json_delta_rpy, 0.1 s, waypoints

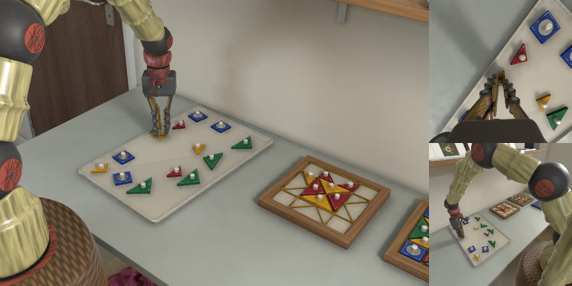R 584 341 36, 0 0 -100, 78 -63 0, 10. Base. Camera -62 -757 832, 51 66 -56, 80 -61 1

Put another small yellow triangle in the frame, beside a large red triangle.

{"arm": {"position": {"x": 0.7, "y": 0.0, "z": 13.3}, "rotation": {"roll": 0.2, "pitch": -0.2, "yaw": 0.3}, "grip": 0.06}, "base": {"forward": 0.0, "left": 0.3, "turn_left": 0.0}}
